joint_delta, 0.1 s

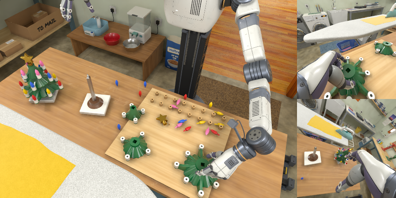R joints 100 79 -69 123 -106 98 -119, 460 -380 384, 0 0 -100, 92 -39 0, 96, tips 15 -12 123, 21 106 124, 4 106 125, -13 107 122, -28 104 102. L joints 50 30 -21 41 78 -65 -20, 706 318 65, -10 -54 -84, -98 18 0, 47, tips 15 -4 124, 15 -89 125, 6 -44 75, -10 -40 66, -22 -39 60. Torso joints 720. Base. Camera 1127 301 843, -59 -31 -74, -46 89 0

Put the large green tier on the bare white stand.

L500497501491500504492501t500500501i500500500m500501500r500500500l500500500 B500500500
